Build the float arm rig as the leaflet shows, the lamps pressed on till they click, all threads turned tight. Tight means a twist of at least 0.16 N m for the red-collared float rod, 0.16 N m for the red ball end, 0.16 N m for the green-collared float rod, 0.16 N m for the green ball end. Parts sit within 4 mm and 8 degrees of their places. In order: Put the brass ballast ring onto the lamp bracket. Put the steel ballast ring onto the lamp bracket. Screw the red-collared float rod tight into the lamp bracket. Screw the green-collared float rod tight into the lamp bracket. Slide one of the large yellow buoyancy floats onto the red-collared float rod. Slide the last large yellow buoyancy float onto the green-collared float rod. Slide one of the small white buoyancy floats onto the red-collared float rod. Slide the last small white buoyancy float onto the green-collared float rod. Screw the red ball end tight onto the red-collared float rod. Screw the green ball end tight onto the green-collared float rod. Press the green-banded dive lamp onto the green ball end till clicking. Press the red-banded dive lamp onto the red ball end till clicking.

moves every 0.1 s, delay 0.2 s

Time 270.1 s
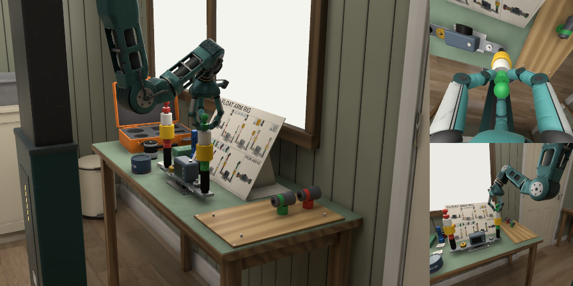C515 R493596649499600499506499400023t500481651i518510651m483510651e446563592

R500499500501529499500t500506497i490494495m511494495
R500499500501506500500t500502499i496498498m504498498
R500499500500484500500t500499500i501500500m499500500
R500500500499463500500t500499500m499501500
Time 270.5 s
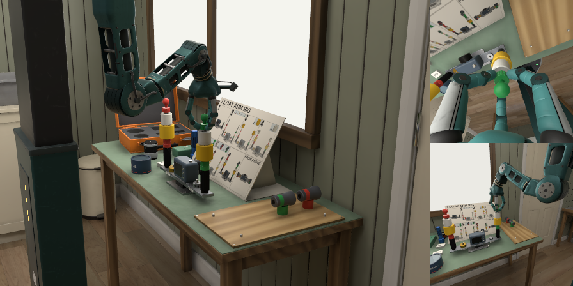C515 R493596649500600500453500411023t500481651i518510651m483510651e443563590

R500500500500450500500t500499500i501501500m499501500
R500500500500444500500
R500500500500445500500t500497501i502501501m501500501
R501500501500455501500i502501501m502499501
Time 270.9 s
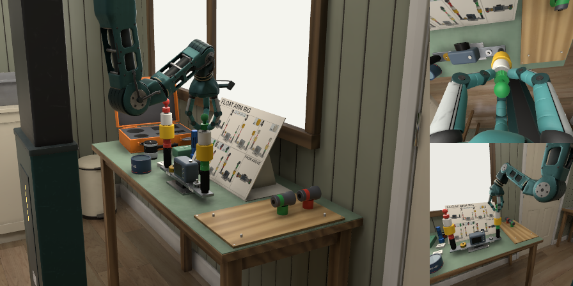C515 R493596649500600500508500400027t500479651i520511651m481511651e448563594

R501500501500471501500i502501501m503498501
R500499500500495500500t500504499i495497498m505497497
R500499500500517500500t500509497i489493495m511494494
R500500500500536500500t500513495i484491493m515491491
